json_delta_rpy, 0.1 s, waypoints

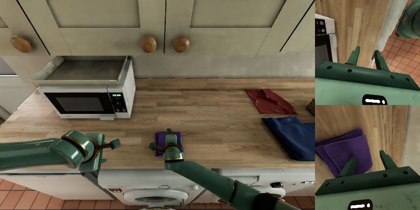R 458 -59 970, 81 1 -59, 59 1 81, 69. L 322 209 1086, 37 0 -93, -93 -1 -37, 43. Base. Head 0 46. Camera 99 0 1584, 70 0 -72, 0 -100 0

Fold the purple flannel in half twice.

{"right": {"position": {"x": -3.7, "y": 0.2, "z": -1.3}, "rotation": {"roll": 0.0, "pitch": 0.0, "yaw": 0.1}}, "left": {"position": {"x": 0.0, "y": -0.4, "z": -0.5}, "rotation": {"roll": 0.1, "pitch": -0.6, "yaw": 0.0}}, "base": {"forward": -0.1, "left": -0.6, "turn_left": 0.0}, "head": {"pan": 0.0, "tilt": 0.3}}
